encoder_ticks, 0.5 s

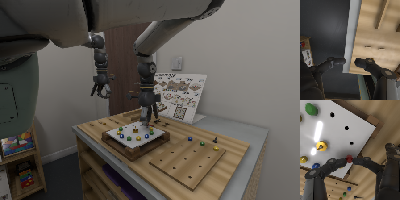R joints 108 14 -111 101 -71 14 145, 497 -31 66, 0 0 -100, 86 51 0, 11, tips 0 -16 129, 23 84 142, 0 12 131, -23 91 139. L joints 133 51 -135 113 -71 20 -121, 485 325 126, 0 -1 -100, 7 -100 1, 18, tips 0 19 129, 23 -103 129, 0 -17 130, -23 -102 129. Torso joints 706. Base. Camera 93 -452 303, 69 69 -22, 71 -71 0
3275,2210,791,3193,1240,2203,3698,11,0,-16,129,23,84,142,0,12,131,-23,91,139,3563,2629,512,3332,1236,2277,666,18,0,19,129,23,-103,129,0,-17,130,-23,-102,129,706,0,0,2048

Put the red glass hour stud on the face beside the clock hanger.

3263,2207,786,3188,1244,2193,3702,0,0,-12,127,23,84,143,0,8,128,-23,91,139,3563,2629,512,3332,1236,2277,666,18,0,19,129,23,-103,129,0,-16,130,-23,-103,129,706,0,0,2048
